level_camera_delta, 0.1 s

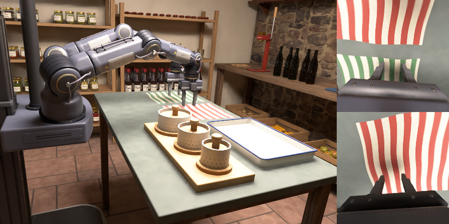R 121 361 1283, 0 100 0, 95 0 33, 47. L 52 363 1487, 0 100 0, -94 0 -33, 47. Base. Camera 417, 1 31 95, 100 -5 0

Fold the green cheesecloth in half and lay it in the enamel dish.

R500500501500500500500 L500500501 B519556505
